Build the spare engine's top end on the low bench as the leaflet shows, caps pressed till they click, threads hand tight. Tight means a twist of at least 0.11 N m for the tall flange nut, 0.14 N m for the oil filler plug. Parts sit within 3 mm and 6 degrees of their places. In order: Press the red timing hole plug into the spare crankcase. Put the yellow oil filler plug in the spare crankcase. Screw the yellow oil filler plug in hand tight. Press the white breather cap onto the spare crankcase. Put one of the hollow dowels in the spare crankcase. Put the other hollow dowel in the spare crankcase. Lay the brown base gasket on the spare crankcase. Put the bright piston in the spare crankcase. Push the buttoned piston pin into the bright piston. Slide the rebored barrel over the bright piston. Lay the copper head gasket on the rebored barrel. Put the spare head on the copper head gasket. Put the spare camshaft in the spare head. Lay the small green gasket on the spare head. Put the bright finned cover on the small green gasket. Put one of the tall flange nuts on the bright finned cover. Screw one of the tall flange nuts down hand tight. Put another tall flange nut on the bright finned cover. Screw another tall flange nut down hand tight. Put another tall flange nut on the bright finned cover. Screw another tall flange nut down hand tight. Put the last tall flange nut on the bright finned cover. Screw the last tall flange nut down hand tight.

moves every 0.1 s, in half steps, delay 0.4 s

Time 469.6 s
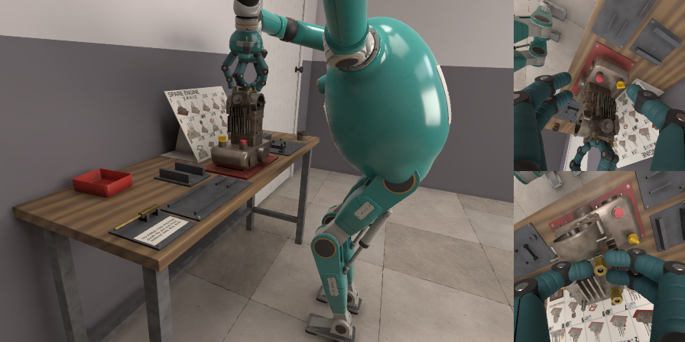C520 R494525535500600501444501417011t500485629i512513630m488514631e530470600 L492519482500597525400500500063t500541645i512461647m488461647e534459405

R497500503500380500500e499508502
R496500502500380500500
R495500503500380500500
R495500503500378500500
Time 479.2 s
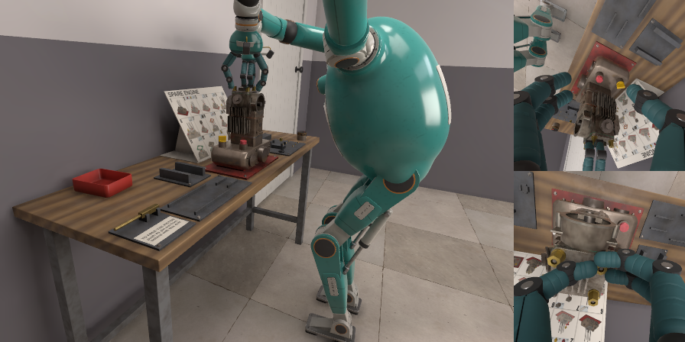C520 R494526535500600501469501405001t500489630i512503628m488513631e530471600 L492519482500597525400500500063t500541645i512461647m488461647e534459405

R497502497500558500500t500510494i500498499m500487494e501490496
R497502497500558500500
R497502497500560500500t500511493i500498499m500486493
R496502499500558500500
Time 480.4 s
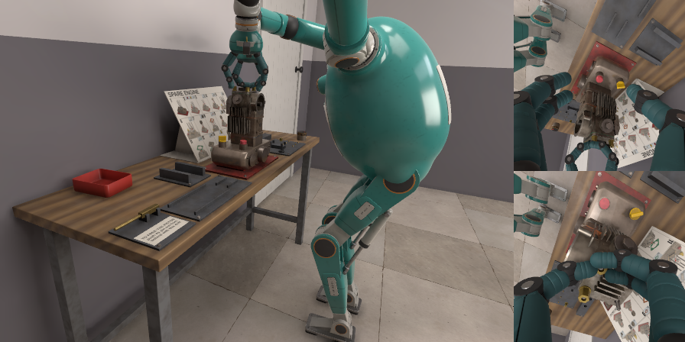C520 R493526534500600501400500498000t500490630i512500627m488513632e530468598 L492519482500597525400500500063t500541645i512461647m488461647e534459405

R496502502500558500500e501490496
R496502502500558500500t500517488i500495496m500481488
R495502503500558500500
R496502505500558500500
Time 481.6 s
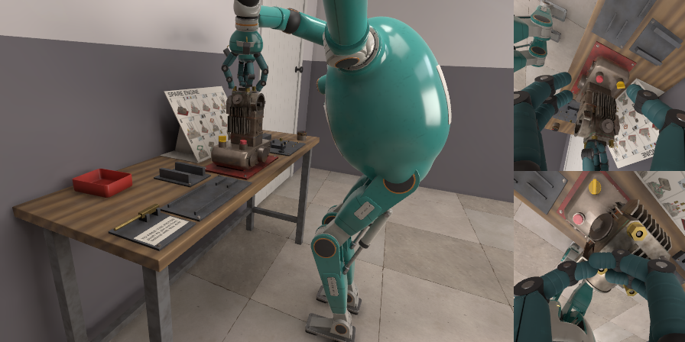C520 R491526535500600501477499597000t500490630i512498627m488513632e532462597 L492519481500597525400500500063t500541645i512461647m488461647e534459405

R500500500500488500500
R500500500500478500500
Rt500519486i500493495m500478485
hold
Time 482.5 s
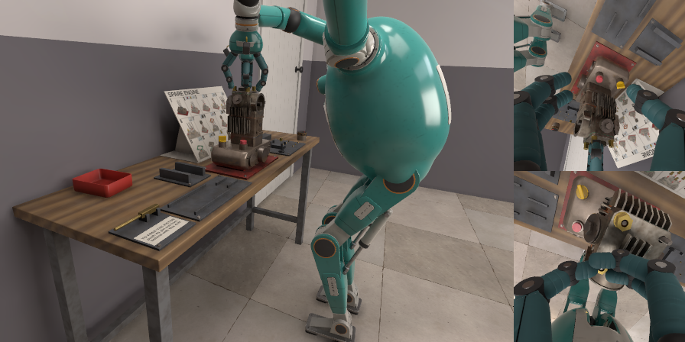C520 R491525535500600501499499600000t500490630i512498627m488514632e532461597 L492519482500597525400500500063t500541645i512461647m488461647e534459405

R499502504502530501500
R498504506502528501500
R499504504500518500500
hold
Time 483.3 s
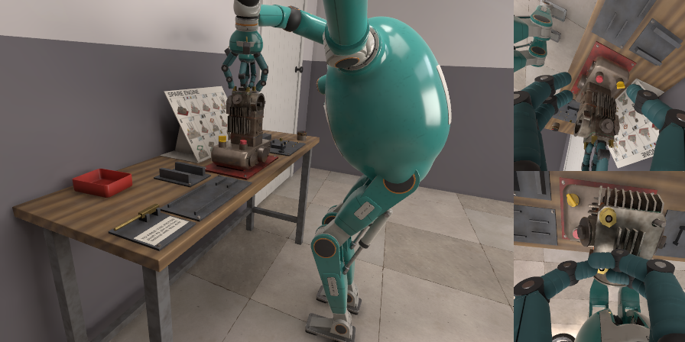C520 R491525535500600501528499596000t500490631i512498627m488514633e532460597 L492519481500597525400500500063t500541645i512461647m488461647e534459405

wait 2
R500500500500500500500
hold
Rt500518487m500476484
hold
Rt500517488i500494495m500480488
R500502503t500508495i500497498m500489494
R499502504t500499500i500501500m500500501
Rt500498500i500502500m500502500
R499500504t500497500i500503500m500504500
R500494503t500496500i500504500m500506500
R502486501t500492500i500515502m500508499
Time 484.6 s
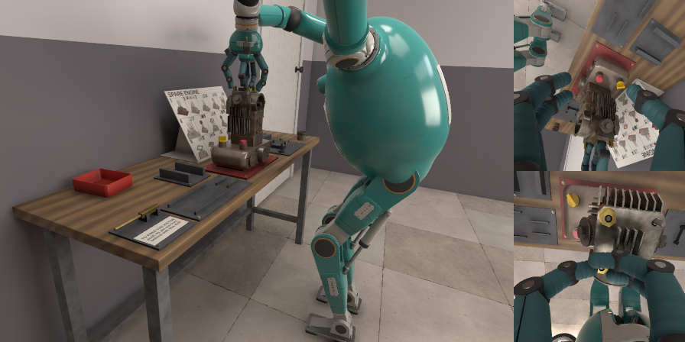C520 R491525535500600501528499596000t500490631i512498627m488514633e532460597 L492519482500597525400500500063t500541645i512461647m488461647e534459405

R511474519500492500500t500494499i500515503m500503499
R522464549500476500500t500497499i500513503m500498499
R533470583500444500500m500496499
R541490605500414500500m500497499
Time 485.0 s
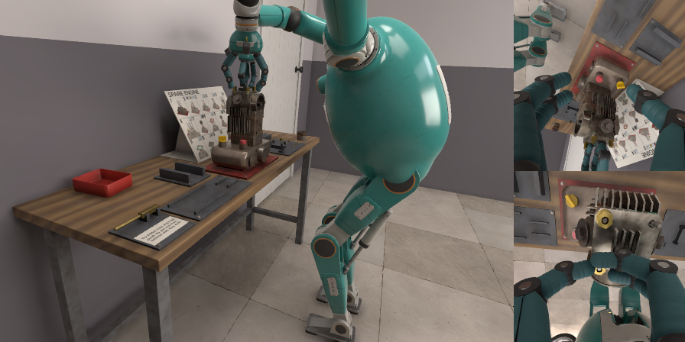C520 R491525536500600501528499596007t500486631i512501627m488518633e532459598 L491519482500597525400500500063t500541645i512461647m488461647e534459405

R545502616501396498500e547514610
R548506616501392498500i500501500e557518608
R548512613501392498500e564524603
R546524612501390498500e565534594
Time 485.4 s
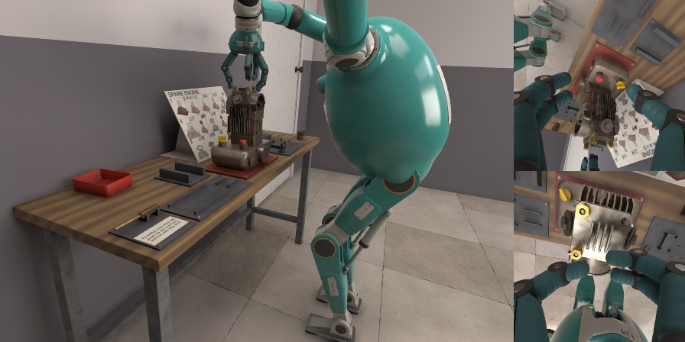C520 R495519546500600501508499600019t500481630i512515630m488519632e536457608 L492519481500597525400500500063t500541645i512461647m488461647e534459405

R542538604501390498500e566542584
R542554598501390498500e569544577
R542568591501392498500e570546567
R541578587501392498500e570548559
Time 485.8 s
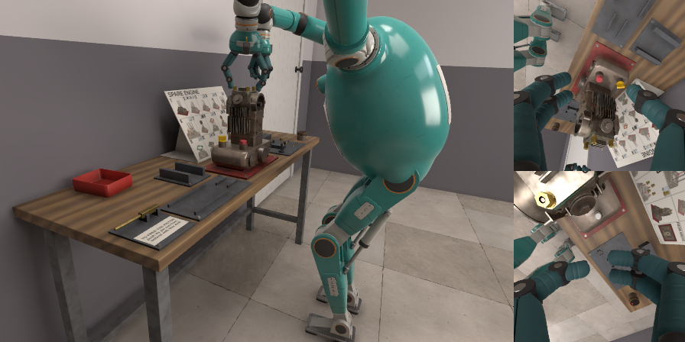C520 R506521573500600501428499570018t500481630i512517630m488517631e551464637 L492519482500597525400500500063t500541645i512461647m488461647e534459405

R541582587500390500500e573540549
R541582587500390500500
R539578585500392500500
R539582583501394498500
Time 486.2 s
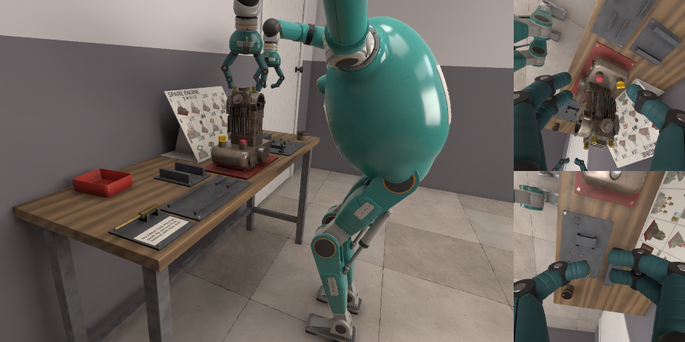C520 R516533594500600501400500496019t500481630i512517630m488517631e566474652 L492519482500597525400500500063t500541645i512461647m488461647e534459405

R537578581500396500500
R540578581500396500500
R538578580502396501500e554512513
R535580577502396501500e548510511
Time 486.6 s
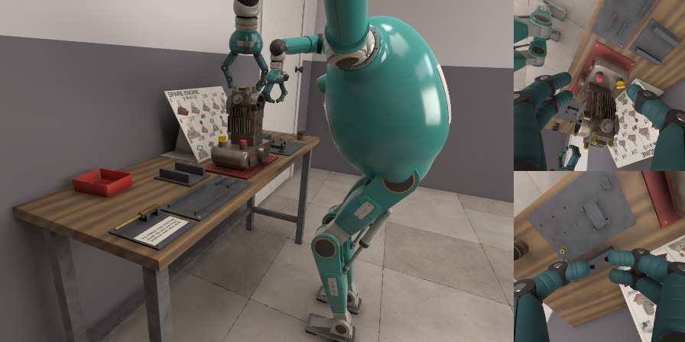C520 R524551613501600500433500426019t500481630i512517630m488517631e583481660 L492519482500597525400500500063t500541645i512461647m488461647e534458405

R530582565500400500500e535518508
R522580546500412500500e517524504
R513566528502434501500e500522500
R506534512502466501500e500512500
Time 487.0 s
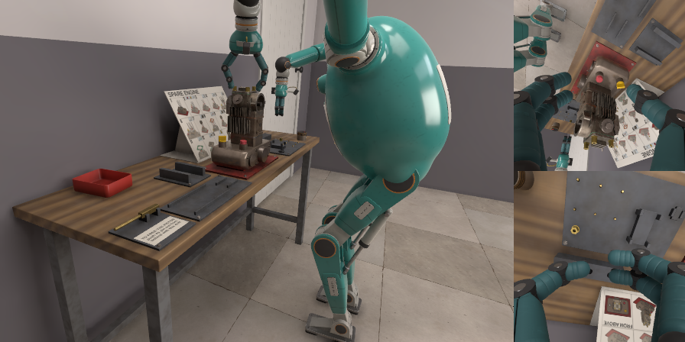C520 R531566628501600500493500400019t500481630i512517630m488517631e593484663 L492519482500597525400500500063t500541645i512461647m488461647e534458405

hold
hold
hold
R498522499500504500500
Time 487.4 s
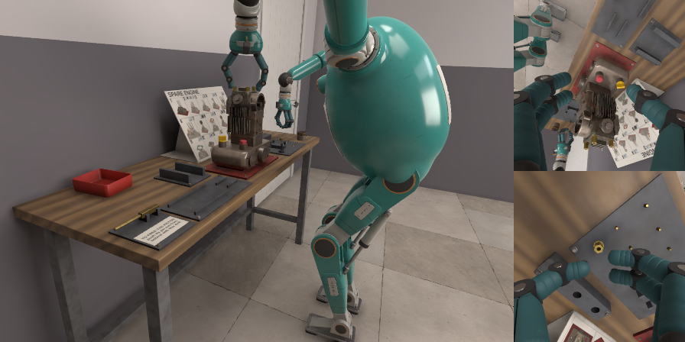C520 R536583639501600500556500417019t500481630i512517630m488517631e597489664 L492519482500597525400500500063t500541645i512461647m488461647e534459405

R500544497500508500500
R500546497
R500536500
R500532500
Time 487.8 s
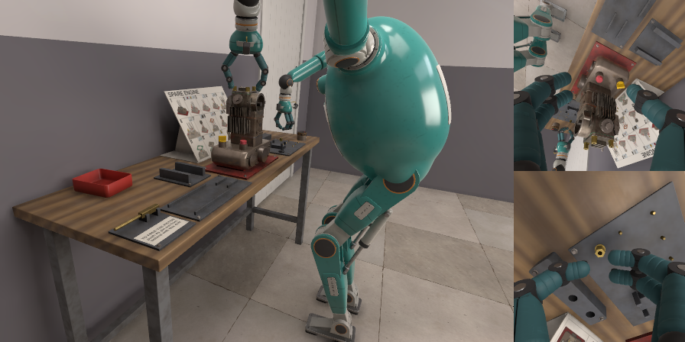C520 R536583639501600500557500418019t500481630i512517630m488517631e596490664 L492519482500597525400500500063t500541645i512461647m488461647e534459405

R500532500
R500520500
R500506500500502500500
R500500500
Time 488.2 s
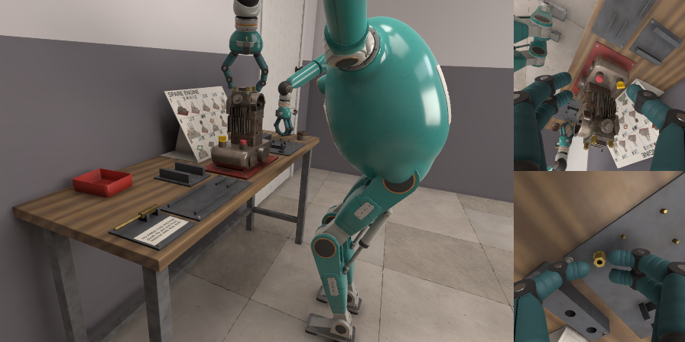C520 R536591638501600500554500416019t500481630i512517630m488517631e595494663 L492519482500597525400500500063t500541645i512461647m488461647e534459405

hold
Rt500505499i500496500m500495499
Ri500495500
Rt500505500m500495500
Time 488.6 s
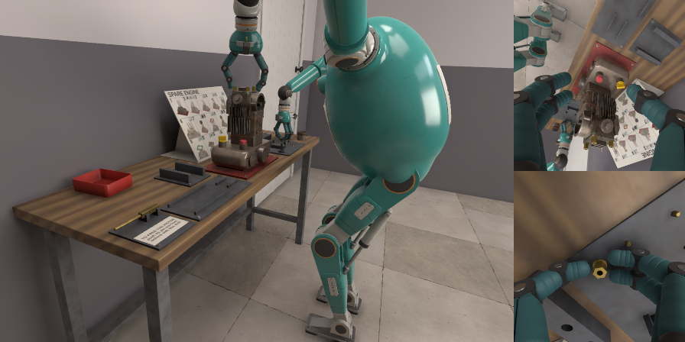C520 R536596638501600500554500416019t500481630i512517630m488517631e594496663 L492519482500597525400500500063t500541645i512461647m488461647e534459405

Rt500503500i500495500m500495500
Rt500503500i500495500m500495500
Rt500498500i500495500m500500499
Ri500495500m500501500
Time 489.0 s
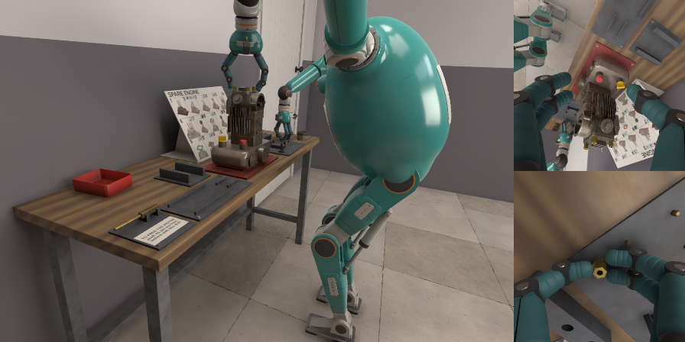C520 R536596638501600500554500416010t500486629i512513630m488513630e594496663 L492519482500597525400500500063t500541645i512461647m488461647e534459405

Rt500500499i500498500m500499499
R500500500t500503499i500500499m500497499
Rt500505497i500499498m500495498
Rt500506497i500498498m500495498
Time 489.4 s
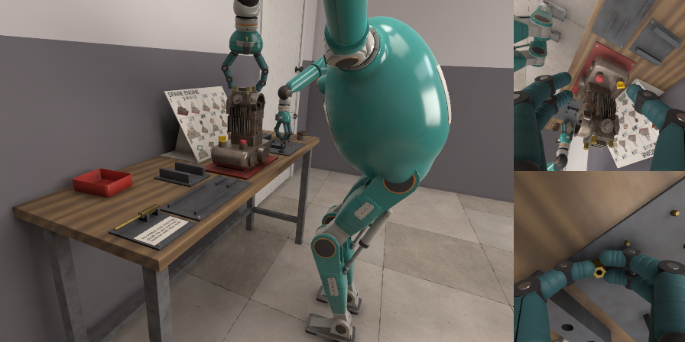C520 R536596638501600500554500416007t500485630i512507631m488512631e594496663 L492519482500597525400500500063t500541645i512461647m488461647e534459405

hold
Rm500494498
hold
Ri500499500m500493497
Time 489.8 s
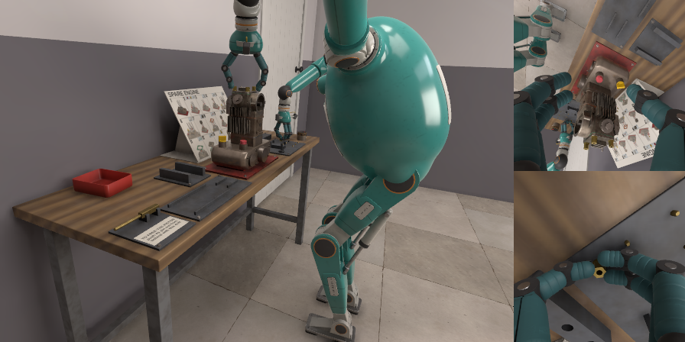C520 R536596638501600500554500416005t500487629i512506629m488512631e594496663 L492519482500597525400500500063t500541645i512461647m488461647e534459405

R500494500
R500464500
R498428499500498500500
R493400489500494500500
R486388476500488500500e507444501
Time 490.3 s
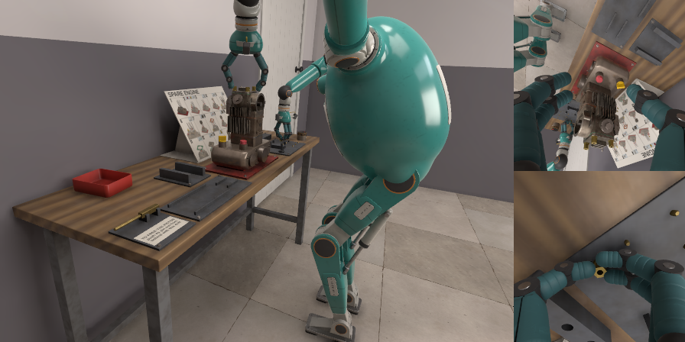C520 R537596638501600500554500416004t500487629i512505628m488512631e594496663 L492519482500597525400500500063t500541645i512461647m488461647e534459405

R474392456500472500500
R462402436498454499500
R455412422500446497500
R453416418501446498500
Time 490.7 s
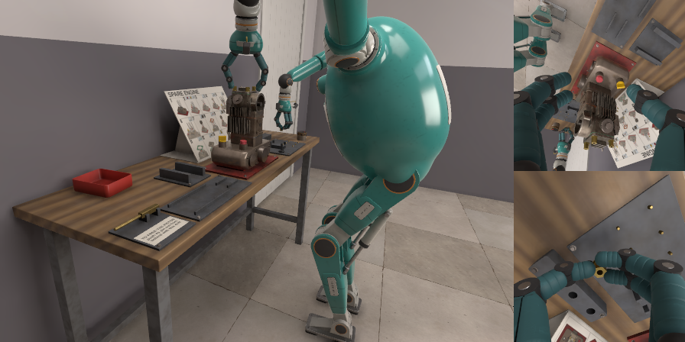C520 R535576636500600500557500418004t500487629i512504629m488512631e597486664 L492519482500597525400500500063t500541645i512461647m488461647e534459405

R453416418500446500500
R453416418498446499500e429470473
R450416419498446499500
R450416419500446500500
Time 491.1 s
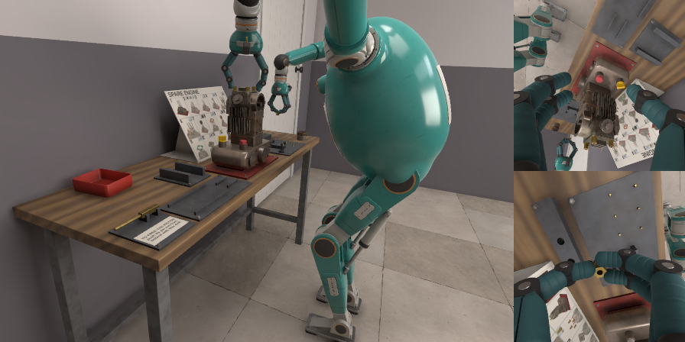C520 R527558623501600501580500440004t500487629i512504629m488512631e590482662 L492519482500597525400500500063t500541645i512461647m488461647e534459405

R453418418500446500500
R453420418500446500500
R449428413500444500500
R445438406500444500500e420472427
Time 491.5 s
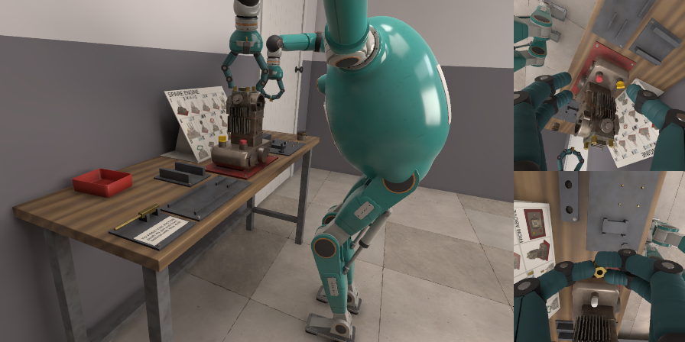C520 R516538603501600501598499481003t500487629i512504629m488512631e570475654 L492519482500597525400500500063t500541645i512461647m488461647e534458405

R438458401500444500500e420478417
R434474398499444502500e422490409
R435488396499446502500e427500403
R435500399499450502500e435502399
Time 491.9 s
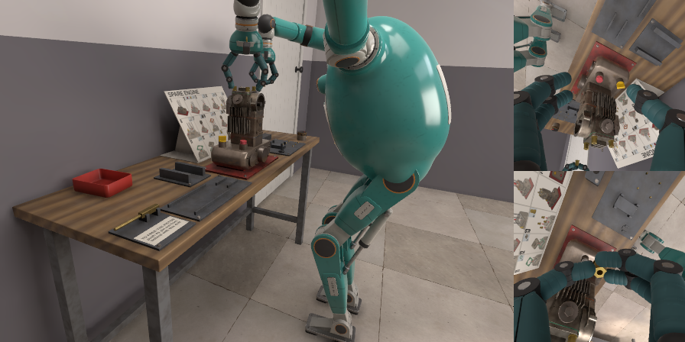C520 R506524587501600501598499517003t500487629i512504629m488512631e557471645 L492519482500597525400500500063t500541645i512461647m488461647e534458405

R444514414499468502500
R455520435499484502500
R475518467
R490508490
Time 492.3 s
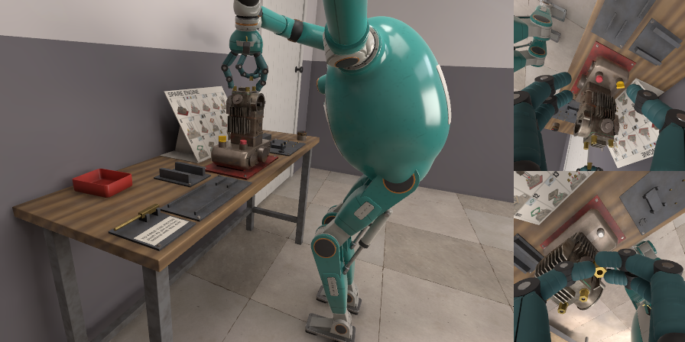C520 R493519565501600501583498555003t500487629i512504629m488512631e541468625 L492519482500597525400500500063t500541645i512461647m488461647e534459405

hold
Rt500505498m500492496
hold
R500502500502500501500
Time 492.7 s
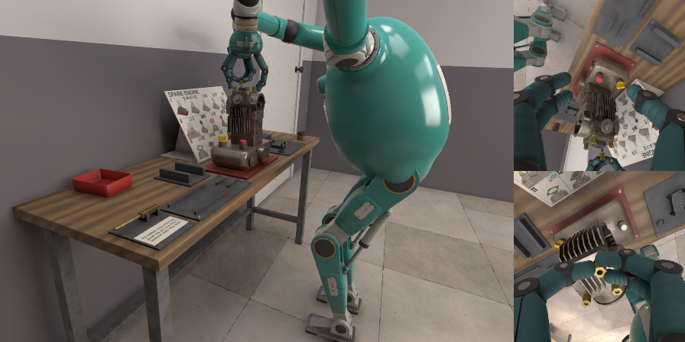C520 R485522554501600501577499564003t500487629i512504629m488512631e533471610 L491519482500597525400500500063t500541645i512461647m488461647e534459405

R501506498
R501508498
R500510500
R500510500
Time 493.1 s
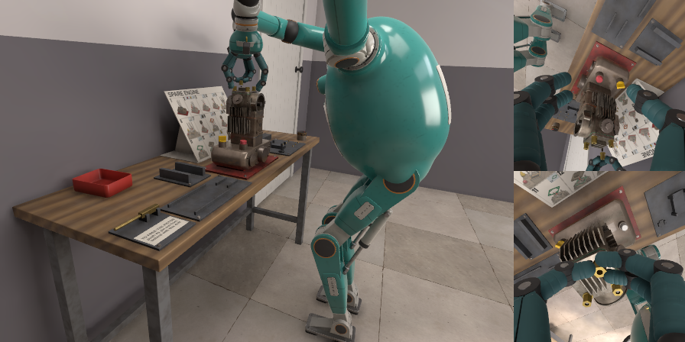C520 R485522554500600501577499564003t500487630i512504629m488512631e533471610 L492519482500597525400500500063t500541645i512461647m488461647e534459405

R500510500
R500506500
hold
hold
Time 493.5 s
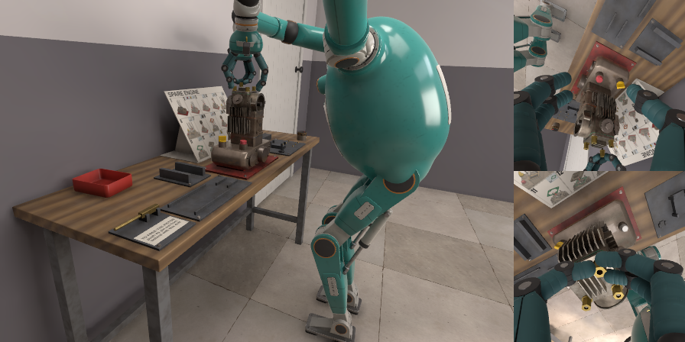C520 R485524554500600501577499564003t500487630i512504629m488512631e533471610 L492519482500597525400500500063t500541645i512461647m488461647e534459405

R502502501500550500500
R503502503500600500500e503490503
R503500503500620500500
R504500501500620500500
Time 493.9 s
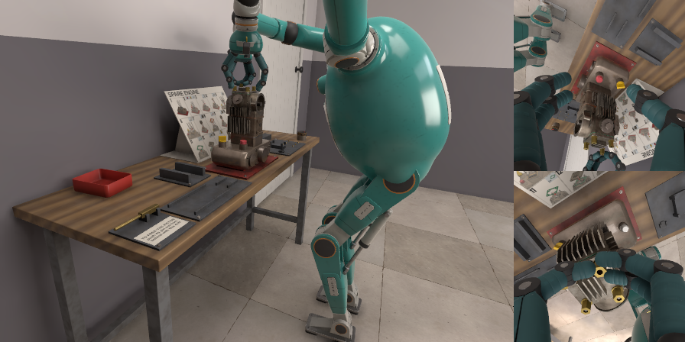C520 R485525554500600501577499564003t500488630i512504629m488512631e532472610 L492519482500597525400500500063t500541645i512461647m488461647e534459405

R504500501500620500500e505486504
R506500499500622500500
R504500498500622500500e506484502
R503500497500622500500
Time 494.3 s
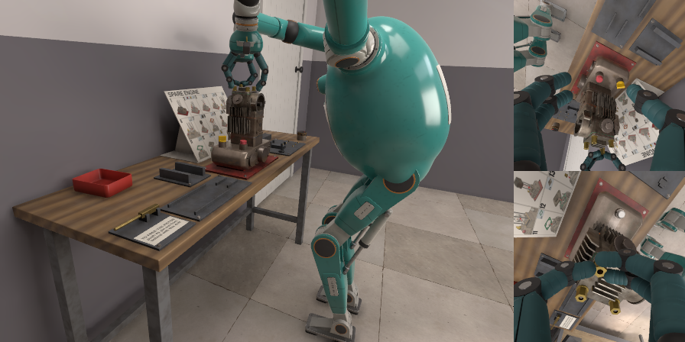C520 R486525554500600501600500490003t500488630i512504629m488512631e533471611 L492519482500597525400500500063t500541645i512461647m488461647e534459405

R503500497500622500500e504480495
R504500495500622500500
R501500496500620500500
R499500494500620500500e500484490
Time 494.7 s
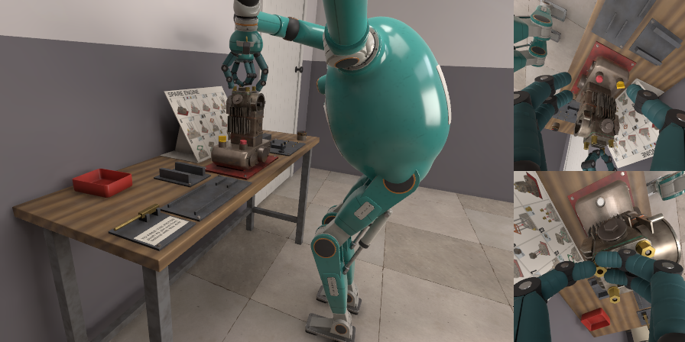C520 R487525554500600501555501416003t500488630i512504629m488512632e534467611 L492519482500597525400500500063t500541645i512461647m488461647e534459405

R499500494500622500500
R498500496500622500500e502480488
R495500496498622499500
R495500496500622500500e503482490
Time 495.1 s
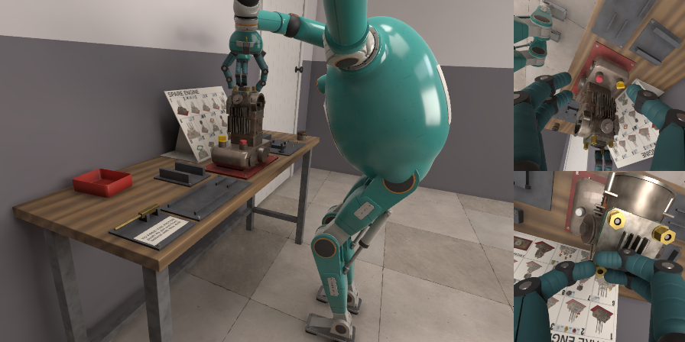C520 R487526553500600501480501402003t500488630i512504629m488512632e534465610 L491519482500597525400500500063t500541645i512461647m488461647e534458405

R494500498500622500500
R496500499500622500500e503478490
R494500501500620500500
R494500501500620500500e507476488
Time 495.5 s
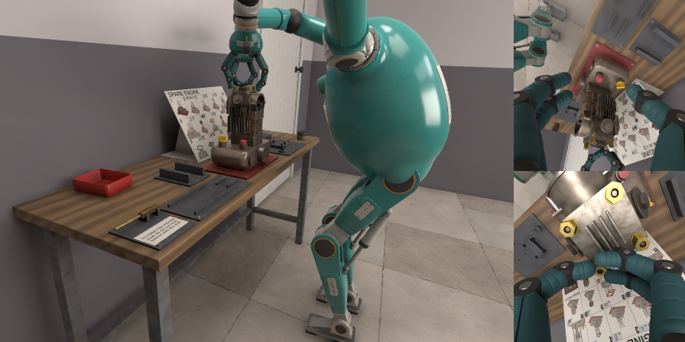C520 R487526552501600501406501465003t500488630i512504629m488512632e535460607 L492519482500597525400500500063t500541645i512461647m488461647e534459405

R496500502500622500500
R495500503502622501500e509476489
R496500505502620501500
R498500506500622500500e510472488
